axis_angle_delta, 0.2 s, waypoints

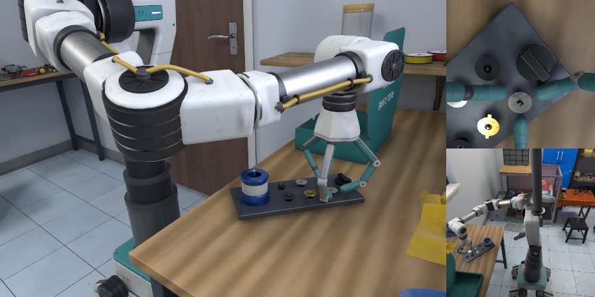R 546 38 -2, 0 0 -100, 91 -42 0, 34, tips 0 -23 168, 20 12 167, -20 12 168. Camera 727 -548 379, -57 72 -39, 80 59 -6

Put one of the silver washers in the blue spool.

position: 0.0 0.0 0.0; gripper: 2.3; thumb: 0.0 0.5 0.0; index: -0.4 -0.2 0.1; middle: 0.5 -0.3 0.0
